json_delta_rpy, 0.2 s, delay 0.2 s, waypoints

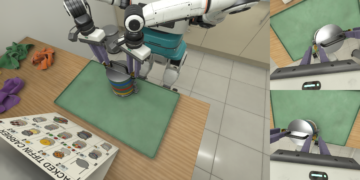R 455 -142 189, 0 15 -99, 0 -99 -15, 31. L 453 27 186, 4 -8 -100, -26 -96 6, 29. Base. Camera 782 253 679, -42 -30 -85, -47 88 -7

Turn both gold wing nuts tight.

{"right": {"position": {"x": 0.6, "y": 0.3, "z": -0.2}, "rotation": {"roll": -0.4, "pitch": 0.4, "yaw": 0.1}}, "left": {"position": {"x": 0.7, "y": 2.7, "z": 2.1}, "rotation": {"roll": -3.5, "pitch": 4.6, "yaw": 14.7}, "grip": 0.24}, "base": {"forward": 0.1, "left": 0.0, "turn_left": 0.0}}
